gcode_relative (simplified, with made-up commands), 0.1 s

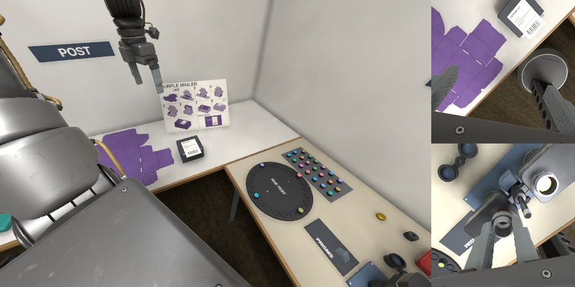R 382 -351 1047, 0 0 -100, -86 -52 0, 24. L 372 529 1269, 0 0 -100, 0 -100 0, 110. Base. Head 37 44. Camera 116 50 1464, 58 44 -69, 60 -80 0

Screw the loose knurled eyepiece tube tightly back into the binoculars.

T1 G91 G1 X0.2 Y-0.1 Z-3.8 A0.2 B0.1 C0.0 S0.0
